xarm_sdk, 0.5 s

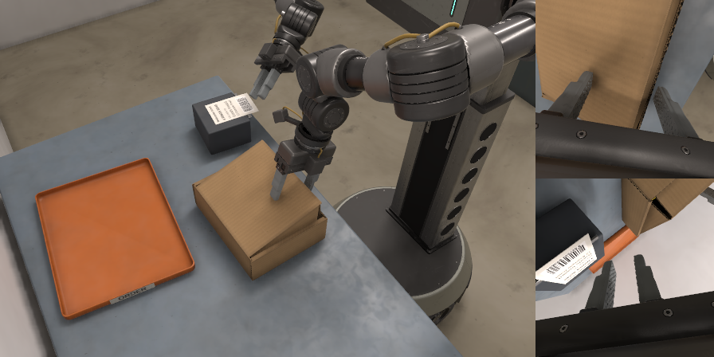R 436 -170 994, 81 41 -42, -17 85 51, 24. L 520 98 964, 30 -1 -95, -95 1 -30, 76. Base. Camera 922 670 1805, -34 -56 -76, -85 53 -2
right.set_servo_cartesian([436.2, -169.8, 993.5, 129.5, 48.9, 148.8])
right.set_gripper_position(186)
left.set_servo_cartesian([519.8, 98.1, 963.9, -162.5, -0.3, -90.9])
left.set_gripper_position(586)
base.move(0.0, 0.0, 0.0)

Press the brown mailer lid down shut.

right.set_servo_cartesian([402.3, -193.0, 984.2, 118.1, 39.0, 122.4])
right.set_gripper_position(209)
left.set_servo_cartesian([494.5, 98.9, 957.3, -163.1, -0.1, -91.0])
left.set_gripper_position(581)
base.move(-0.1, 0.0, 0.0)
